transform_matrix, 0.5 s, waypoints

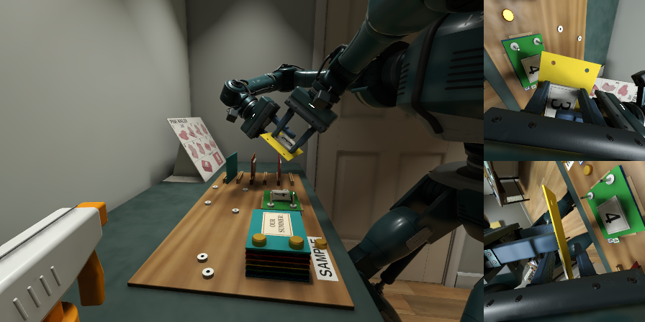R 362 -171 817, -61 50 -62, 48 -40 -79, 34. L 377 -138 822, 48 -40 -78, 60 -50 62, 50. Base. Camera 578 390 887, -17 -96 -21, -98 17 0
right matrix: 0.637 0.475 -0.607 0.362 0.771 -0.396 0.499 -0.171 -0.003 -0.786 -0.618 0.817; gripper: 0.034
left matrix: 0.639 0.603 0.478 0.377 0.770 -0.501 -0.397 -0.138 0.000 0.621 -0.784 0.822; gripper: 0.050
base: 0.000 0.000 0.000

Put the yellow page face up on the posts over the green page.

right matrix: 0.640 0.519 -0.566 0.414 0.768 -0.408 0.494 -0.197 0.026 -0.751 -0.660 0.859
left matrix: 0.628 0.620 0.471 0.377 0.778 -0.499 -0.381 -0.138 -0.002 0.606 -0.796 0.819; gripper: 0.045
